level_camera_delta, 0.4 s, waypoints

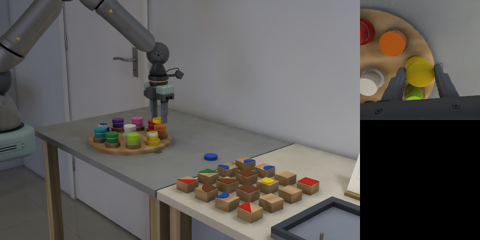R -72 418 1562, 1 100 1, 65 0 -76, 43. Camera 522, 0 26 97, 100 0 0

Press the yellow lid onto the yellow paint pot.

R476500491499499501489
